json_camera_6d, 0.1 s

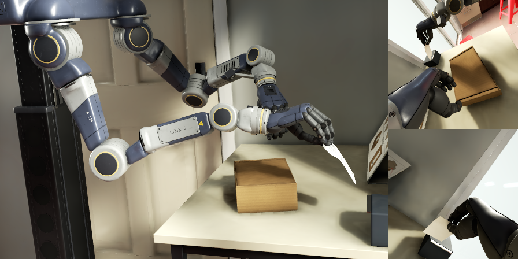R 300 24 1187, 75 66 -4, 61 -72 -34, 0, tips 15 40 123, 22 51 125, 5 52 125, -12 48 121, -27 50 109. L 215 10 1506, 7 97 21, -13 -20 97, 36, tips 15 -22 124, 21 -73 125, 4 -73 126, -12 -73 122, -28 -75 109. Base. Camera 498, -7 -97 -21
{"right": {"position": [0.300, 0.024, 1.187], "rotation": [0.252, -0.226, 0.941, 0.608, -0.719, -0.336], "gripper": 0.000, "thumb": [0.015, 0.040, 0.123], "index": [0.022, 0.051, 0.125], "middle": [0.005, 0.052, 0.125], "ring": [-0.012, 0.048, 0.121], "little": [-0.027, 0.050, 0.109]}, "left": {"position": [0.215, 0.010, 1.506], "rotation": [-0.989, 0.097, -0.114, -0.132, -0.200, 0.971], "gripper": 0.036, "thumb": [0.015, -0.022, 0.124], "index": [0.021, -0.073, 0.125], "middle": [0.004, -0.073, 0.126], "ring": [-0.012, -0.073, 0.122], "little": [-0.028, -0.075, 0.109]}, "base": [0.000, 0.000, 0.000]}

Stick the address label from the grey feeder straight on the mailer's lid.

{"right": {"position": [0.275, 0.019, 1.228], "rotation": [0.210, -0.223, 0.952, 0.602, -0.738, -0.306], "gripper": 0.000, "thumb": [0.016, 0.046, 0.121], "index": [0.020, 0.046, 0.123], "middle": [0.005, 0.049, 0.124], "ring": [-0.012, 0.048, 0.121], "little": [-0.027, 0.050, 0.109]}, "left": {"position": [0.215, 0.010, 1.506], "rotation": [-0.989, 0.098, -0.114, -0.132, -0.200, 0.971], "gripper": 0.036, "thumb": [0.015, -0.021, 0.124], "index": [0.021, -0.073, 0.125], "middle": [0.004, -0.073, 0.126], "ring": [-0.013, -0.073, 0.122], "little": [-0.027, -0.076, 0.109]}, "base": [0.000, 0.000, 0.000]}
